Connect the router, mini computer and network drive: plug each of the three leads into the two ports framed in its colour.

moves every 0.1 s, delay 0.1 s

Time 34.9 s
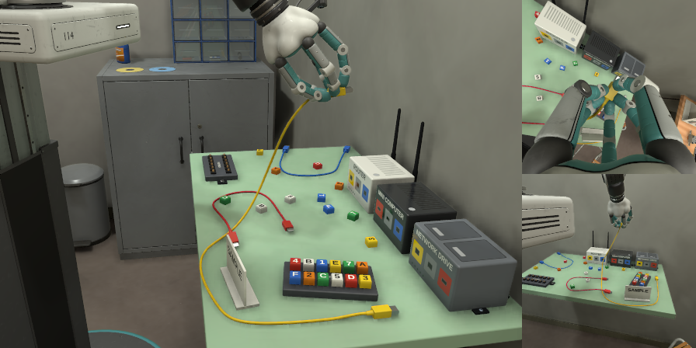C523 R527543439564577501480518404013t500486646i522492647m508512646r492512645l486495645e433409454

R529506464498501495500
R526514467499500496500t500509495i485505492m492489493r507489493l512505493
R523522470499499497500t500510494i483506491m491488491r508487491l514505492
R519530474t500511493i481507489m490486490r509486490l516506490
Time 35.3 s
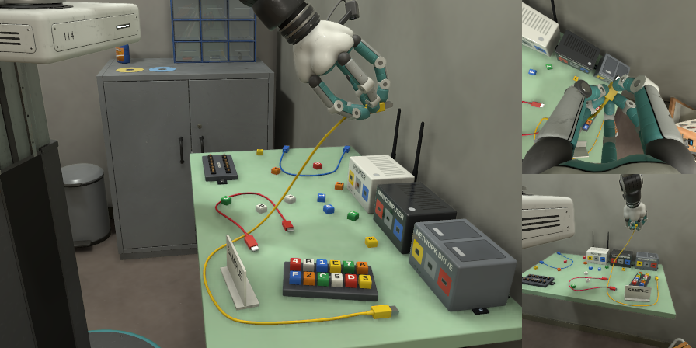C523 R540548424568573499480518404012t500486646i522492647m508512646r492512645l487495645e442416446

R515536478500498500500
R511541484501497500500l515506491
R508544488501497500500
R506546493501497501500
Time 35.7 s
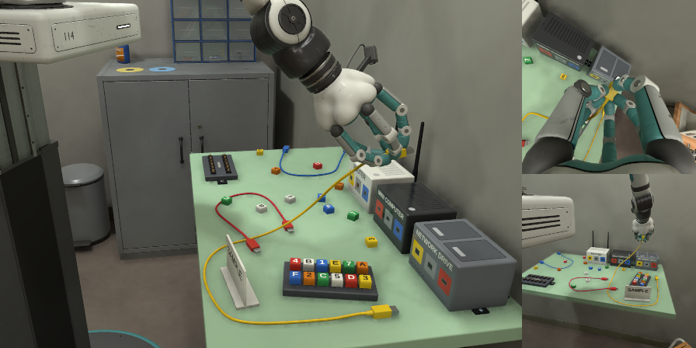C523 R547565415568573502484518403012t500487645i522492647m508512645r492512645l487495645e454430437

R504547497501496501500
R502548499502495501500
R501548501502495501500
R502546502501495500500
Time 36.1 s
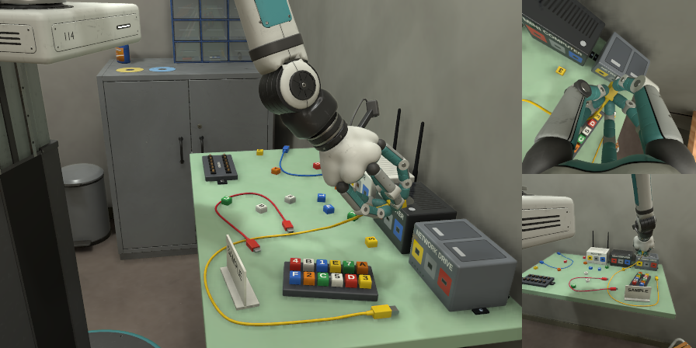C523 R549586414567574508490520403012t500487645i522492647m508512645r492512645l487495645e464447430

R503543502501495499500
R504536502501496498500
R505526502500496498500
R504516501500497498500t500509495i484506492m492489492r507488493l513505493
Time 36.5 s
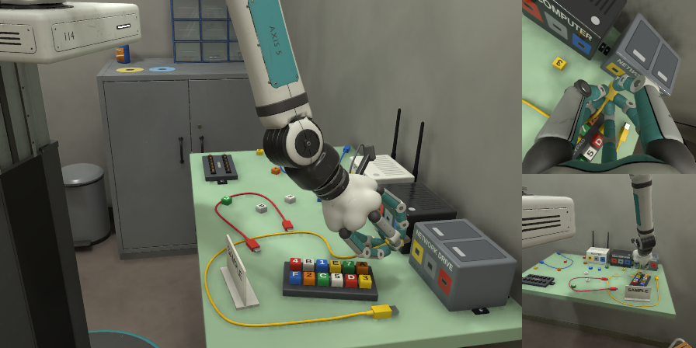C523 R551604415567573514497522402012t500487645i522492647m508512645r492512645l487495645e470464426

R503509500500498498500t500507496i486505493m494491494r506490494l510504494
R501504500
R500501500
hold
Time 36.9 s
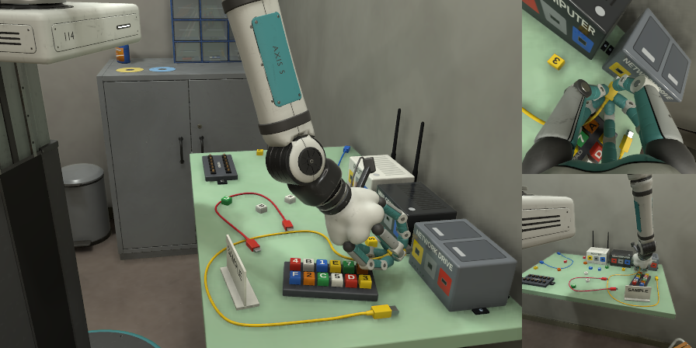C523 R552608416568572516500522402012t500486646i522492647m508512646r492512645l487495645e471470425

hold
R500499500
hold
hold
hold
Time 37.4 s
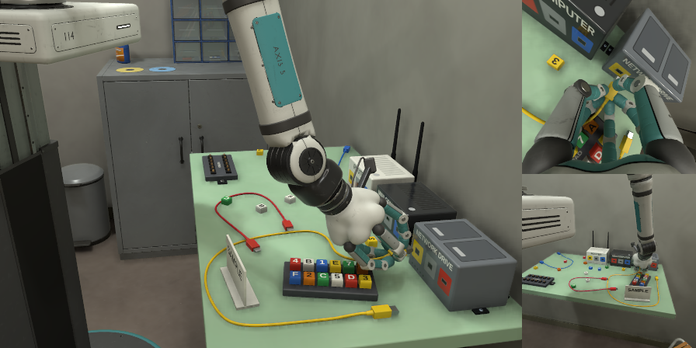C523 R553608416568572516500522402012t500486646i522492647m508512646r492512645l487495645e471471425

R501501501500499500500
R504503502
R506505502501499500500
R506504503
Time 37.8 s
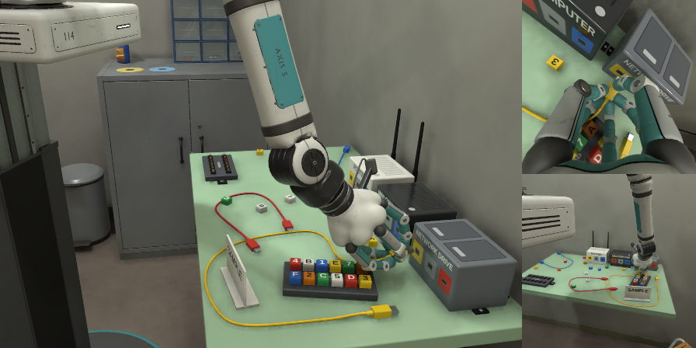C523 R554609416568572516501522402012t500486646i522492647m508512646r492512645l487495645e471472425

R505502502500501500500
R503501502499502500500
R502499502500503500500
R502498502
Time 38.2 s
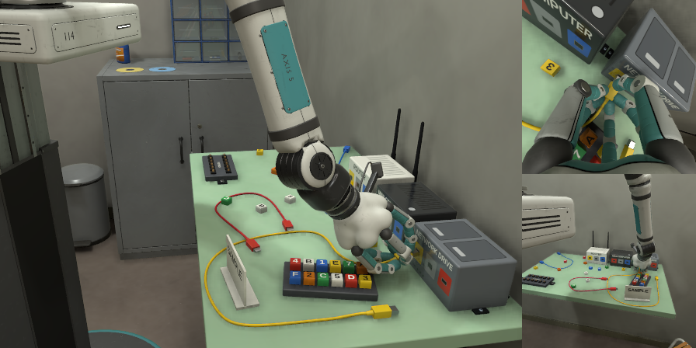C523 R556610417568572516500522402012t500486646i522492647m508512646r492512645l487495645e472474426

R501498502501502497500t500509495i485505492m493489493r507489493l512505493
R500496501501502494500t500510495i483506491m492488492r508487492l514506492
R499494500501501493500t500512493i481506489m491486490r509486490l516506490
R499493500501501492500
